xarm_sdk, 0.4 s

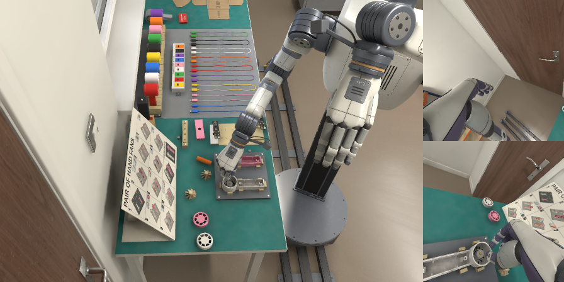R 366 -327 98, 0 1 -100, 97 -23 0, 0, tips 15 36 125, 16 59 125, 6 44 72, -9 40 64, -21 39 59. L 597 -68 758, 0 0 -100, -100 0 0, 96, tips 15 12 123, 21 -106 124, 4 -106 125, -13 -107 122, -28 -104 102. Base. Camera 1110 -102 1342, -55 -23 -80, -41 91 2
right.set_servo_cartesian([366.0, -327.0, 98.0, 180.0, -0.9, 76.7])
right.set_gripper_position(2)
right.move_thumb(15.3, 35.9, 124.7)
right.move_index(16.4, 58.6, 125.3)
right.move_middle(6.4, 43.5, 71.7)
right.move_ring(-9.5, 40.3, 64.2)
right.move_little(-21.2, 39.3, 58.8)
left.set_servo_cartesian([597.2, -68.0, 757.6, -180.0, 0.0, -90.0])
left.set_gripper_position(850)
left.move_thumb(15.0, 12.0, 123.1)
left.move_index(21.1, -105.7, 124.2)
left.move_middle(4.0, -106.2, 125.3)
left.move_ring(-12.6, -106.9, 121.5)
left.move_little(-28.2, -104.4, 102.2)
base.move(0.0, 0.0, 0.0)

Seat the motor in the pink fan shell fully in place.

right.set_servo_cartesian([358.7, -330.6, 97.2, 180.0, -0.9, 76.7])
right.set_gripper_position(3)
right.move_thumb(15.5, 36.5, 124.8)
right.move_index(16.6, 58.1, 126.2)
right.move_middle(6.4, 43.5, 74.0)
right.move_ring(-9.5, 40.3, 66.2)
right.move_little(-21.6, 39.6, 59.5)
left.set_servo_cartesian([597.3, -68.1, 757.6, -180.0, 0.0, -90.0])
base.move(-0.1, -0.1, 0.0)
